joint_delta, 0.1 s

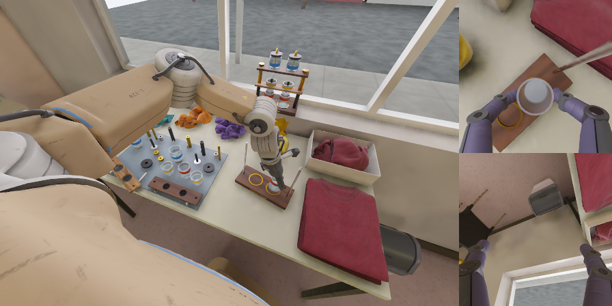R joints -26 133 37 103 -67 15 61, 460 -431 371, 40 -10 -91, 26 97 0, 126, tips 0 -74 146, 0 74 147. L joints 92 18 -113 88 -49 -10 -151, 476 114 92, 26 -22 -94, -64 -77 0, 42, tips 0 29 145, 0 -29 146. Torso joints 438. Base. Head 36 48. Camera 91 45 628, 54 39 -74, 59 -81 0

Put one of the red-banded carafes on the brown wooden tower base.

L493497497493506497495486t500482495i500526492 B500500500 E500500
